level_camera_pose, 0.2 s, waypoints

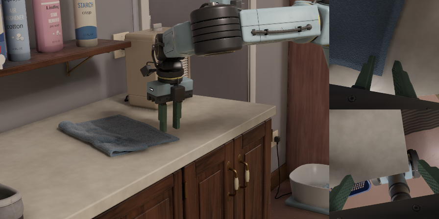R 178 238 1661, 0 100 0, 59 0 80, 110. L -2 420 1367, -4 100 5, 83 1 56, 30. Camera 1294, -1 27 96, 100 4 0
R544560665500600500559500580110 L500605592496600505583501556030

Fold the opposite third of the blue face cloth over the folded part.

L499608592496600505583501556030
